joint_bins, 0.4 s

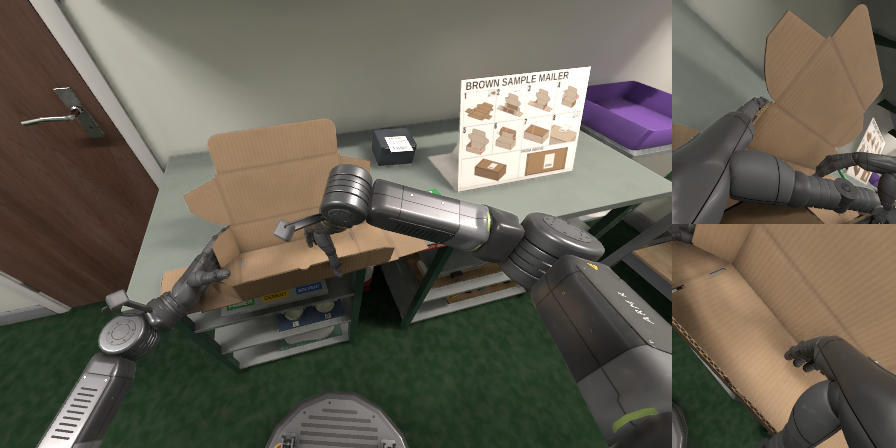R joints 74 15 -77 103 56 -86 48, 416 49 888, -20 -13 -97, 79 56 -24, 96, tips 15 -12 123, 21 106 124, 4 106 125, -13 106 122, -28 104 102. L joints -21 29 12 116 114 -33 6, 384 223 894, 29 -96 -4, -96 -29 -2, 96, tips 78 13 105, 28 -143 97, 4 -140 111, -15 -137 104, -30 -124 84. Torso joints 270. Base. Head 3 45. Camera 99 4 1357, 66 4 -75, 6 -100 0

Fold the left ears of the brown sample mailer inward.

133 112 128 101 154 108 118 255 129 129 128 128 128 128 128 128 128 128 128 128 128 128 128 128 128 128 128 128 128 128 255 128 128 128 128 128 128 128 128 128 128 128 128 128 128 128 128 128 128 128 128 128
